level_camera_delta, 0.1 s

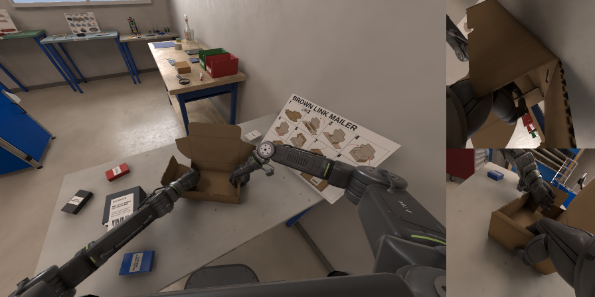R 71 581 316, -2 96 -28, -100 -2 2, 6, tips 14 35 100, 18 52 104, 3 55 103, -10 55 101, -23 57 92. L -142 564 374, -16 36 92, -99 -1 -16, 0, tips 15 -32 90, 16 -44 90, 6 -38 53, -9 -36 47, -18 -35 43. Base. Camera 609, 0 74 68, 100 0 0

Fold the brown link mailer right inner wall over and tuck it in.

R497502497499500501494t503524487i498479492m500493499r500499500l500498500 L499503502502500500500t504477482i505519482r500500500l500500500 B500500500
